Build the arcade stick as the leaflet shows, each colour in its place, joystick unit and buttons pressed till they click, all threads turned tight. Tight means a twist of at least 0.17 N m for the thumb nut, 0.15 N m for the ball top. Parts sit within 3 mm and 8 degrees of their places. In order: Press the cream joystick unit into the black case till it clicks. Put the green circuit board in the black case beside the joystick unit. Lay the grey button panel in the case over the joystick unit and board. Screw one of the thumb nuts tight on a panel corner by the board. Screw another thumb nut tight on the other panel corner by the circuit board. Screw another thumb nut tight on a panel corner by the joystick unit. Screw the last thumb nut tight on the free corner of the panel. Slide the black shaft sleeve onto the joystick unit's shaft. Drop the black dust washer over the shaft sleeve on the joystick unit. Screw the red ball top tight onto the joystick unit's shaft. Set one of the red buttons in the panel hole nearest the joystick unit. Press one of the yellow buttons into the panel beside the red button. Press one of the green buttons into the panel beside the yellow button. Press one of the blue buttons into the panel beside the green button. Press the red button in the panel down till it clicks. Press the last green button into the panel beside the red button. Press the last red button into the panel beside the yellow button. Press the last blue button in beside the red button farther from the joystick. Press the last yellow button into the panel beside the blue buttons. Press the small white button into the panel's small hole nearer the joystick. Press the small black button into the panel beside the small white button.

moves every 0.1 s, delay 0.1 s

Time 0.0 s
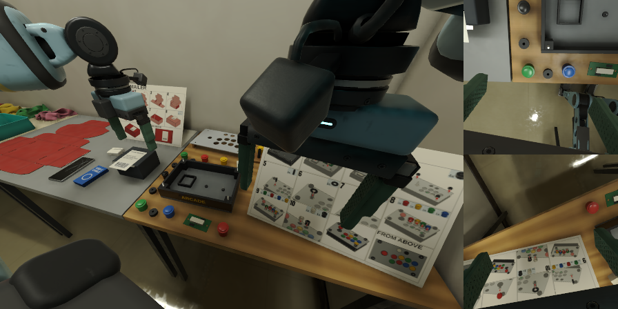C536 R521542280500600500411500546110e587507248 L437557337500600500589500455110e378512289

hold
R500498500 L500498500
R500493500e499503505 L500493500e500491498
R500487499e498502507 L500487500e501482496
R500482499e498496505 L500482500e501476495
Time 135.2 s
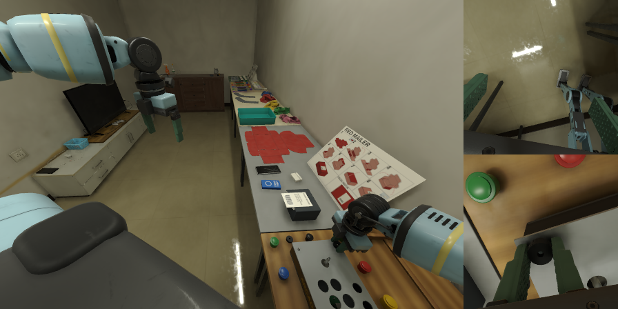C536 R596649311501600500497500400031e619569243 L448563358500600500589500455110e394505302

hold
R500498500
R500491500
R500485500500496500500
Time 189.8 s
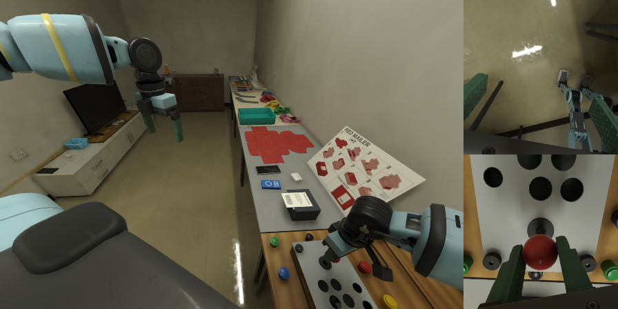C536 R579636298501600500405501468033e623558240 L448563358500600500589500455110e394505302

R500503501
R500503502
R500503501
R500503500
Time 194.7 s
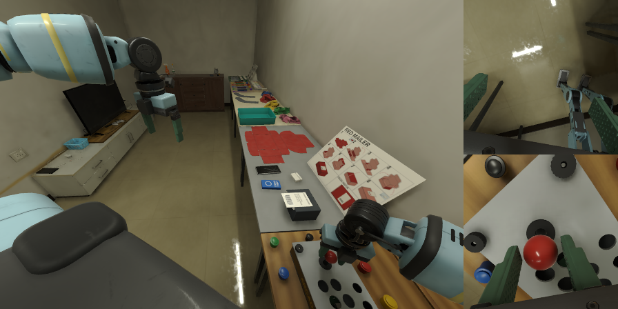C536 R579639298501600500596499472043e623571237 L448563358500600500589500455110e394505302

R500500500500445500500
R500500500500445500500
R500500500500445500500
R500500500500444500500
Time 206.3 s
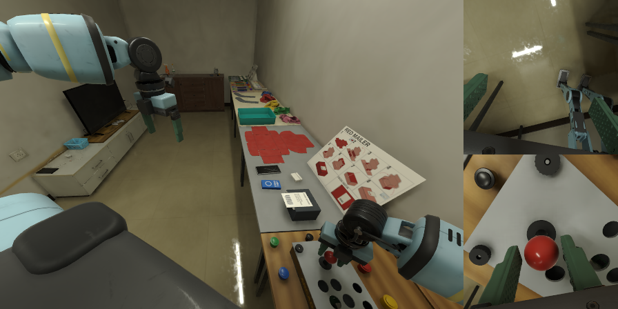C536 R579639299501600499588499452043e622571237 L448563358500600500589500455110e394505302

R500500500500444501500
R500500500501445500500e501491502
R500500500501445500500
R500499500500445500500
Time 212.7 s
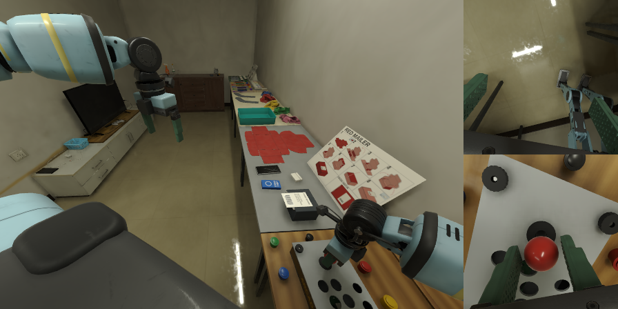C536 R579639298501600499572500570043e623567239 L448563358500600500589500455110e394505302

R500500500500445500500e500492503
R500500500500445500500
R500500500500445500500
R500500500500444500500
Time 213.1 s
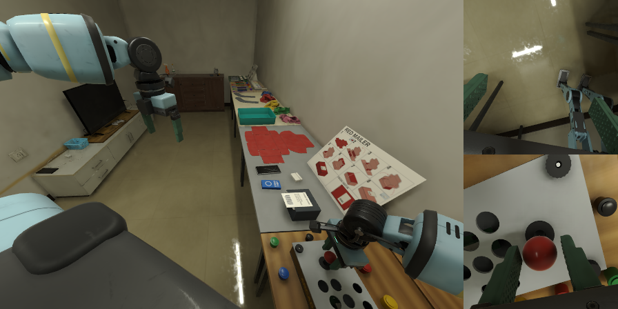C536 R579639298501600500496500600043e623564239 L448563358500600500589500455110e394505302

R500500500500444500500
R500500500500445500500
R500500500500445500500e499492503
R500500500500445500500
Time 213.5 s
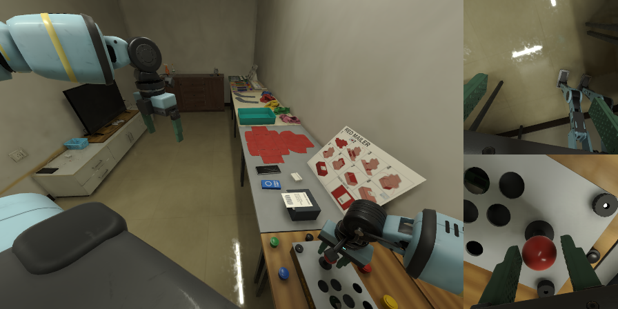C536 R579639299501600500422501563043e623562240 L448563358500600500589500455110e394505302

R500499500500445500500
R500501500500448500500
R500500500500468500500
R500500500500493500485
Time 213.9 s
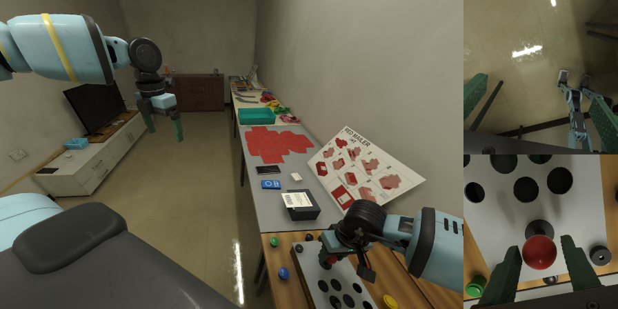C536 R579640299500600500400500495043e623560241 L448563358500600500589500455110e394505302

R500500500500522500500
R500500500500545500500
R499500500500554500500e500502500
R499500500500556500500
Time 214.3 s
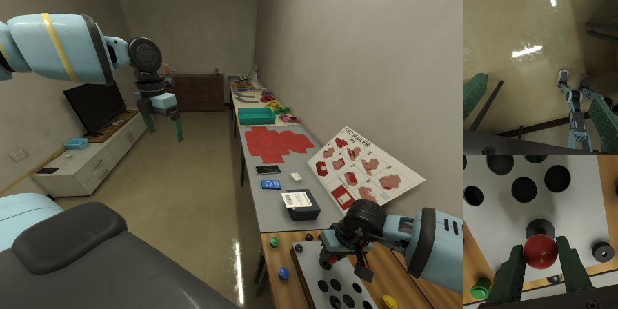C536 R579640299501600500401501511033e622561240 L448563358500600500589500455110e394505302

R499500500500556500493
R499500500500556500504
R498500500500556501500
R498500500500556501500
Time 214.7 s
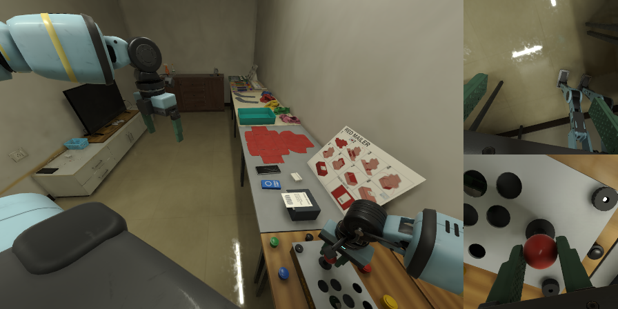C536 R580640299501600500443501582033e623563240 L448563358500600500589501455110e394505302

R498500500500556501500e499504500
R498500501500556500500
R498500501500557500500
R498500501500557501500
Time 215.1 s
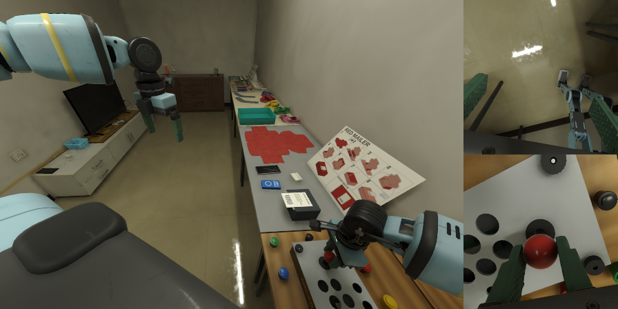C536 R580640298501600500524500597033e623565239 L448563358500600500589500455110e394505302

R498500502500556501500
R498500502501556501500
R498500502501556500500e499504499
R498500502500556500500
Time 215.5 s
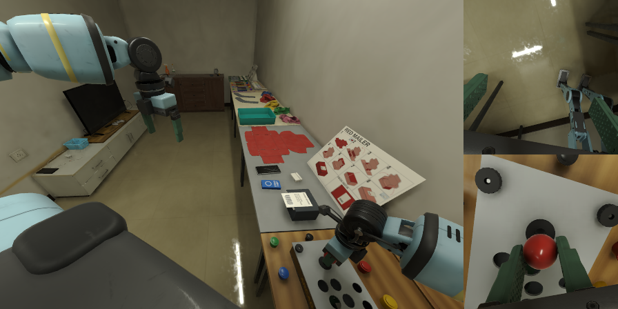C536 R580640298501600499589499546033e623568238 L448563358500600500589500455110e394505302

R499500502500556500500
R499500502501556500500
R499500502501556500500
R500500502501557500500
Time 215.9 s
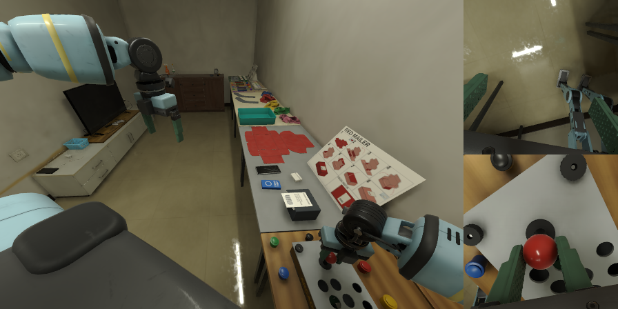C536 R579640298501600499596499473033e622571237 L448563358500600500589500455110e394505302

R500500502500557500500e499505499
R500500502500553500500
R500500502501533500500
R500500501500512500500
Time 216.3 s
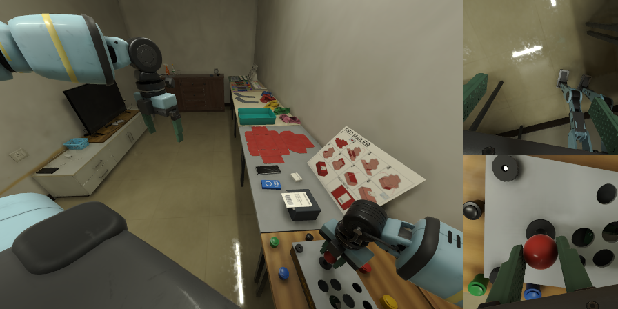C536 R579640298501600499544499410033e622574237 L448563358500600500589500455110e394505302

R499500501500503500500
hold
hold
R499500501500511501500
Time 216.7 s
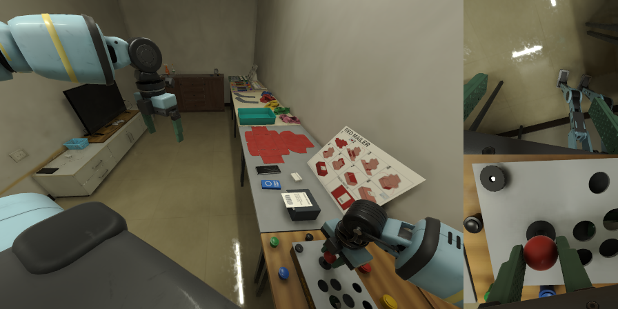C536 R580640299501600499526499403033e622574236 L448563358500600500589501455110e394505302

R499500501500522501500
R499500501500526500500
R499500501500524500500
R499500501501516500500
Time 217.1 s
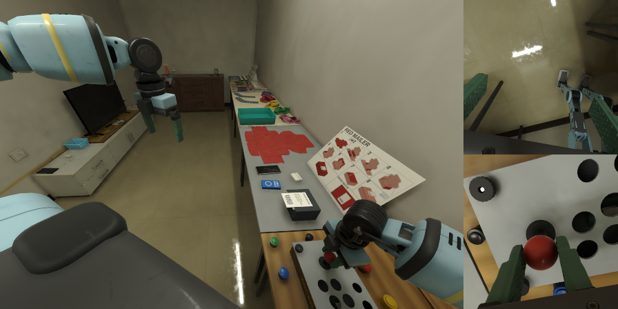C536 R579640298501600499502499400034e621576236 L448563358500600500589500455110e394505302

hold
hold
R500500501500501500510
hold
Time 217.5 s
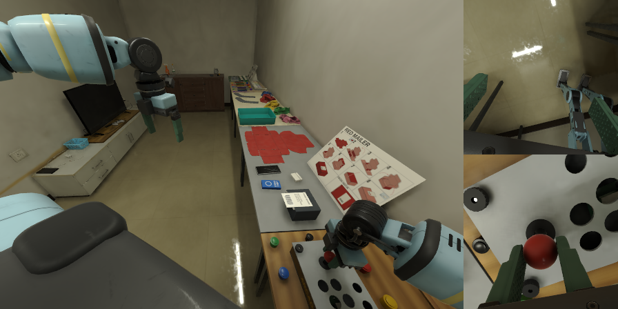C536 R579640299501600500488500401033e621577236 L448563358500600500589500455110e394505302

hold
hold
R500498500
R500490500
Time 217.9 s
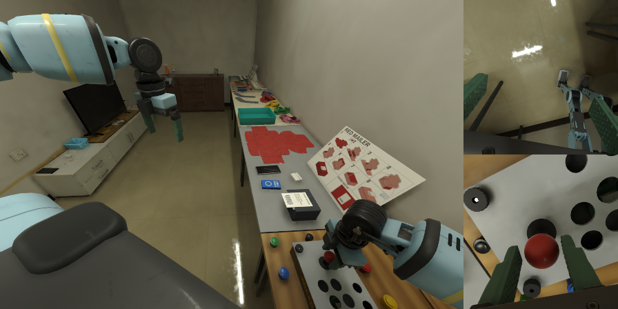C536 R579640299501600500488500401043e621577236 L448563358500600500589500455110e394505302

R501482500
R500476499500499500500
R503475499500498500500
R519481500500495500500
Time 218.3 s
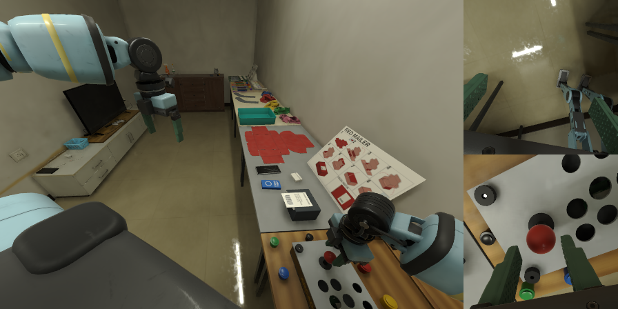C536 R579631299501600500489500401043e622574236 L448563358500600500589500455110e394505302

R535492500500493500500
R546503500500493500500e513492482
R550512499500495500500
R550518499500496500500
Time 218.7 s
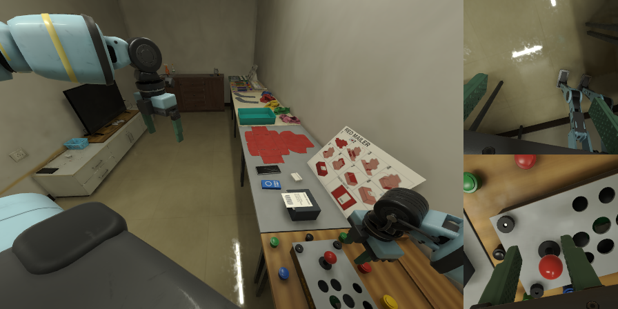C536 R595629298500600500498500400043e627569230 L448563358500600500589500455110e394505302

R549520500500495500503
R544525500500495500500
R536528500501495500500
R523526499501495500500
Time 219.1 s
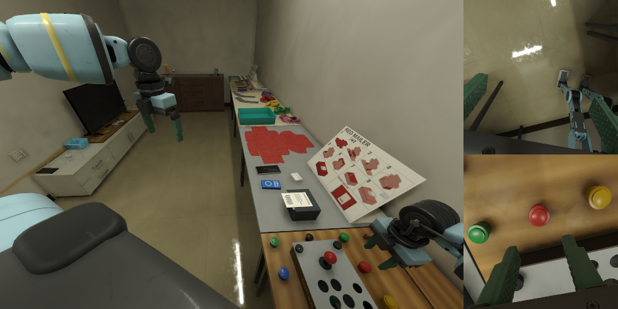C536 R615639298500600500505500400046e629571224 L448563358500600500589500455110e394505302

R511520499500496499500
R503511500500498499500
hold
hold
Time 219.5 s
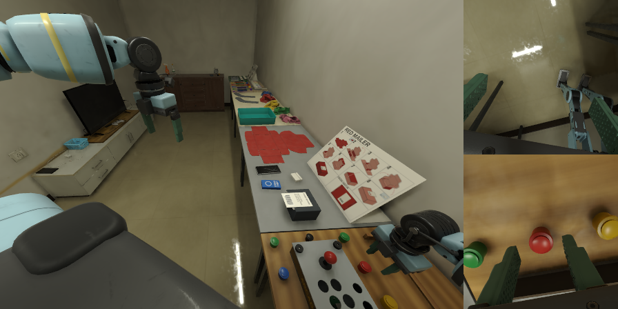C536 R620646297500600500510500401046e628574224 L448563358500600500589500455110e394505302

hold
R493511501500500500487
R488521501500500500482
R490524500
R496521500
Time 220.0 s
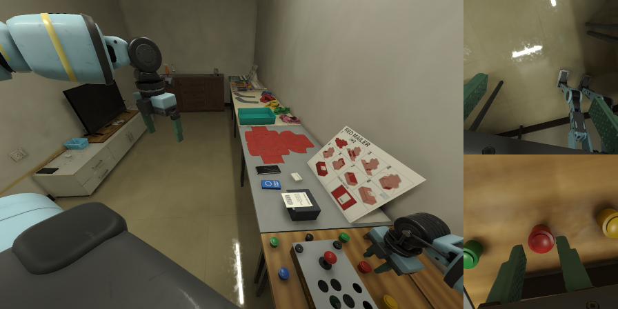C536 R617651298500600500510500400028e627576225 L448563358500600500589500455110e394505302

R499513500
hold
R500503500501500501484
hold
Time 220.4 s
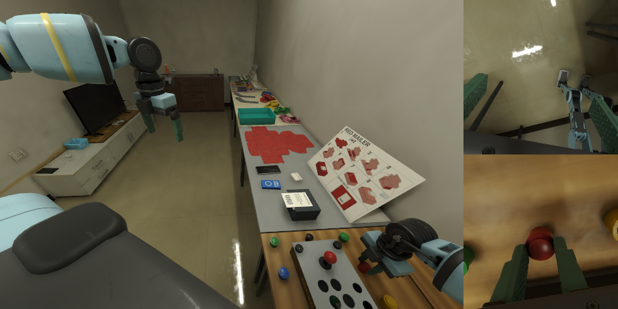C536 R617656298500600500510500400028e626579226 L448563358500600500589500455110e394505302

hold
hold
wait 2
R500492500
R499481500500500500500
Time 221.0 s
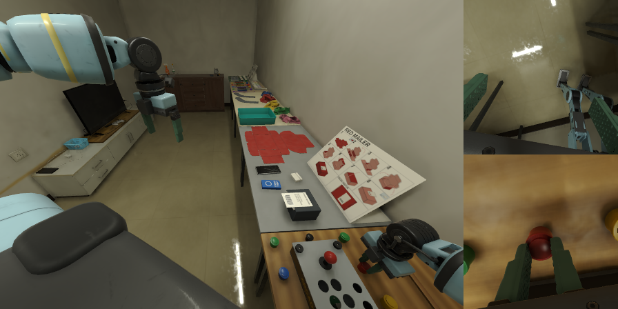C536 R616656298500600500510500400022e626579225 L448563358500600500589500455110e394505302

R493467498
R483463492499501500500e508482495
R469468487
R458478483499501500500
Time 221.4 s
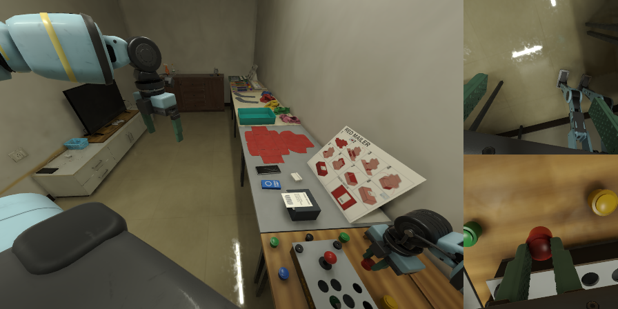C536 R611642296500600501509501400022e629573223 L448563358500600500589500455110e394505302

R452486481
R451489480
R452493480499501500500
R458498482
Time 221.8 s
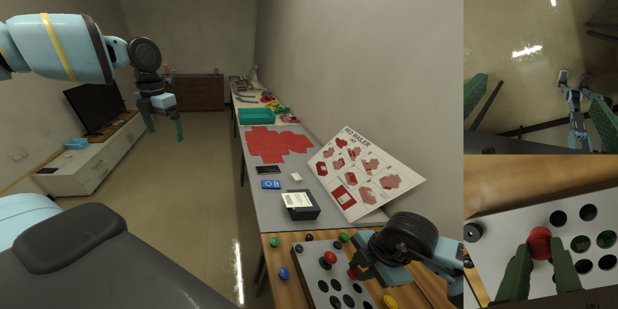C536 R590636287500600500508500400022e630572222 L448563358500600500589500455110e394505302

R474509489
R492517497
R500512501
R500504500
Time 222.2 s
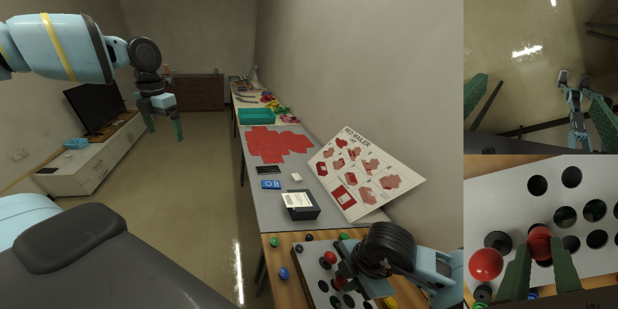C536 R581640284501600499507499400022e628576224 L448563358500600500589500455110e394505302

hold
R500500500
R501500501500501501500
R502502502500501508500
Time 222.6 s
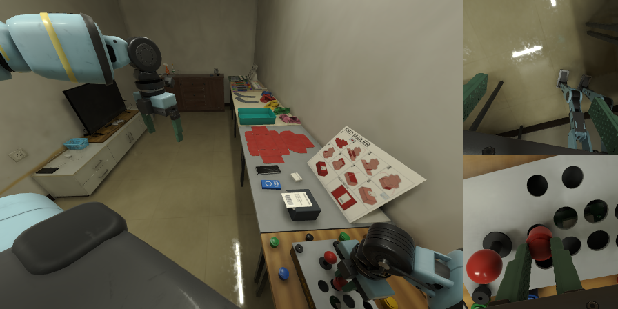C536 R581640284500600500507500400022e628576224 L448563358500600500589500455110e394505302

R502505502499500514500
R502508501499500512500e503501490
R501509500500500507500
R500506500
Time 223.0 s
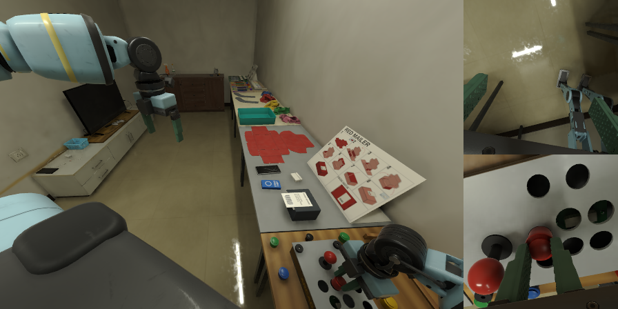C536 R581643284485599499507500400022e629577221 L448563358500600500589500455110e394505302

hold
R500500500
hold
R500501500
R500507500
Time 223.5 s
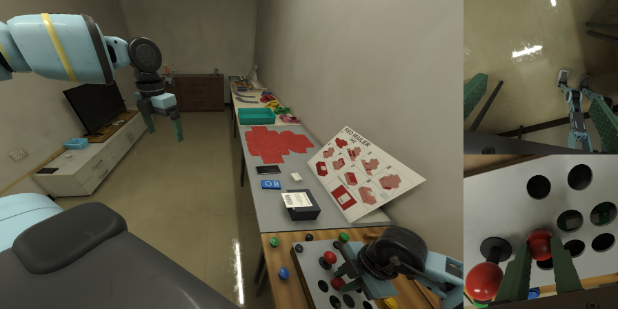C536 R582644284483599499507500400022e629577220 L448563358500600500589500455110e394505302

R500514500
R501517500
R501523500
R501529500
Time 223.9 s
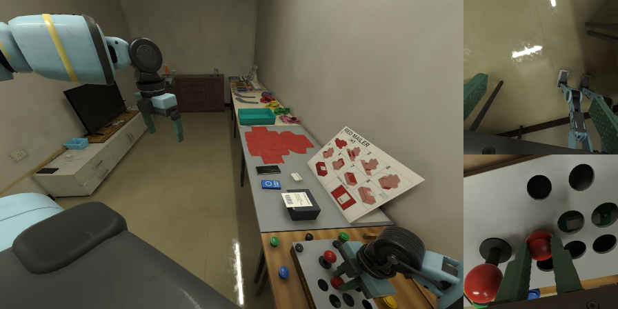C536 R582645285483599499507500400022e629578221 L448563358500600501589500455110e395505303

R501532499
R502501502500500500500 L503501504
hold
R502498503500501500500
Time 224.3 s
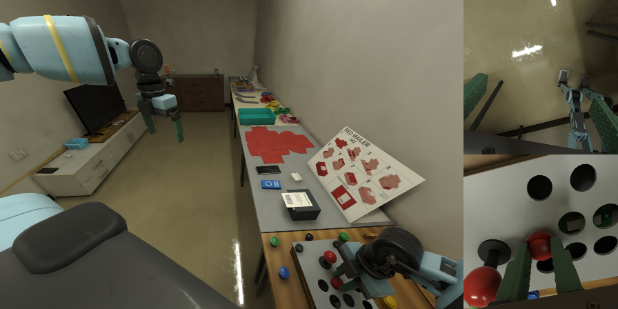C536 R582646285483598498508500400022e629579221 L448564358500600500589500455110e395505303

hold
R502497503
R502499503
R503501503502501499500
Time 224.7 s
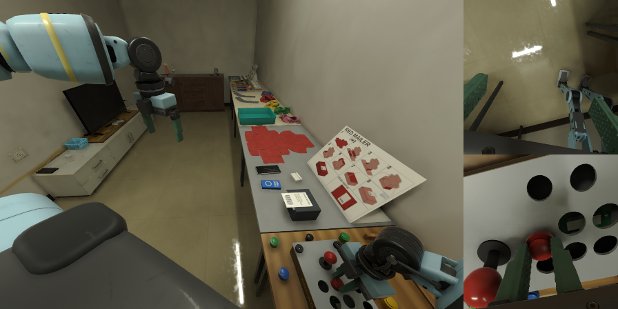C536 R581646284482598497508499400022e628579220 L448563358500600501589500455110e394505302

R503503503
hold
hold
R503499502
R503496502
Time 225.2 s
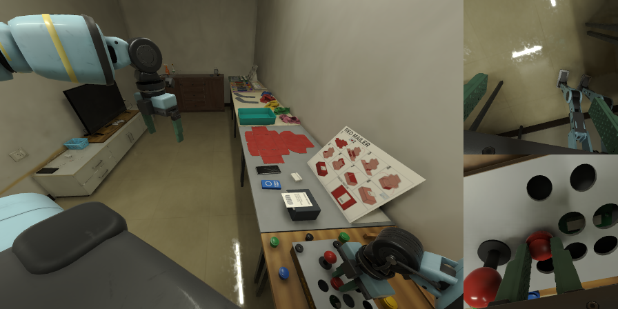C536 R582646285483598498507499400022e628579220 L448563358500600501589500455110e394505303

hold
R503495503
hold
hold
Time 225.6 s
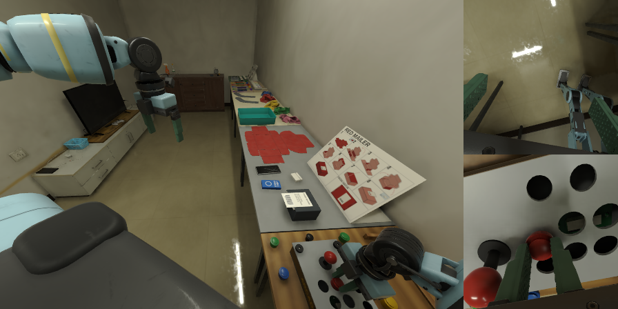C536 R581646284483598498507499400022e628579220 L448563358500600501589500455110e394505302

R503497503501501499510 L500501500
R503496502501501499508
R502490500501500499500
R504482499501500498500
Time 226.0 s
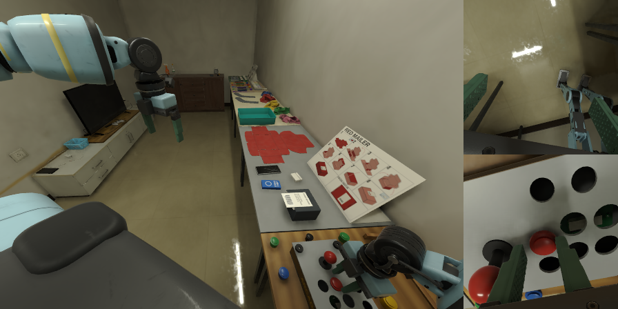C536 R582644285484599499507500400030e628578220 L448563358500600500589500455110e394505302

R518480496500500496504
R534484493500499495507
R544492491501499496500
R549498490501499496503e509487476
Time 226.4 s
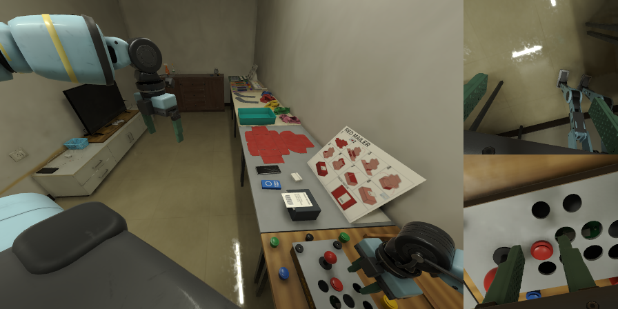C536 R593637283489599500507501400037e631573216 L448563358500600500589500455110e394505302

R550503490500499496500e507489478
R548506490500499496504e505492480
R543513490500500496500
R538517493500500496500
